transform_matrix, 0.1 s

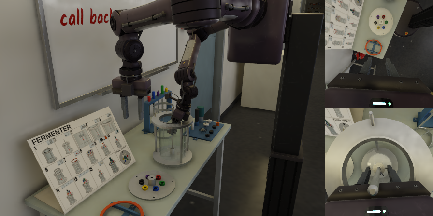R 390 -24 155, 36 3 -93, 9 -100 0, 49. L 361 381 382, 0 0 -100, -98 -18 0, 40. Base. Camera -51 1050 691, 39 -85 -34, -91 -41 -2
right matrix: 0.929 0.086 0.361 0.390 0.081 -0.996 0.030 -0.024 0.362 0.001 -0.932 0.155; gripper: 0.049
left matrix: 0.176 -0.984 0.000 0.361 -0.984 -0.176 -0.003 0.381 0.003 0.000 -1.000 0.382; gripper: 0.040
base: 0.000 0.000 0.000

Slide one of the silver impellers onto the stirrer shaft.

right matrix: 0.928 0.086 0.362 0.389 0.080 -0.996 0.031 -0.025 0.364 0.000 -0.931 0.156; gripper: 0.064
left matrix: 0.176 -0.984 0.001 0.361 -0.984 -0.176 -0.003 0.380 0.003 0.000 -1.000 0.382
